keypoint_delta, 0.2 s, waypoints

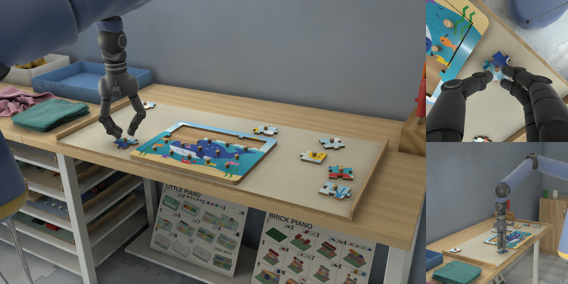R -282 517 1192, 0 100 0, -100 0 -8, 14, tips 0 -19 177, 15 18 178, -15 18 178. Camera 570, -2 43 90, 100 4 0

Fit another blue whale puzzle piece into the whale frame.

R501510499492500500507500501t500505500i500495500m500495500
